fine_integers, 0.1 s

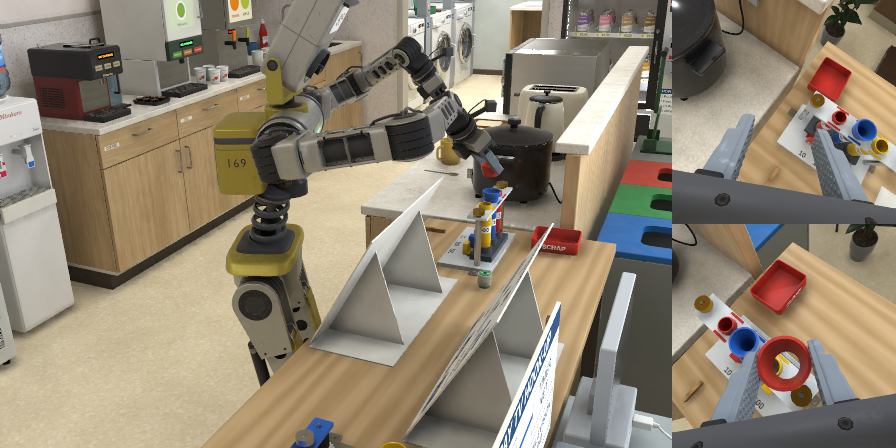R 524 41 268, 55 33 -77, 52 -85 1, 43. L 452 303 347, 64 4 -77, 6 -100 0, 53. Base. Camera 334 -1671 804, -10 92 -37, 99 10 -4
52437,4135,26829,-26960,-7624,-9740,4329,45196,30302,34670,-29363,-891,-10564,5321,0,0,0

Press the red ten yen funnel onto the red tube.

53640,9488,24323,-26310,-8674,-9627,3325,45204,30285,34652,-29374,-884,-10567,5321,2,2,2
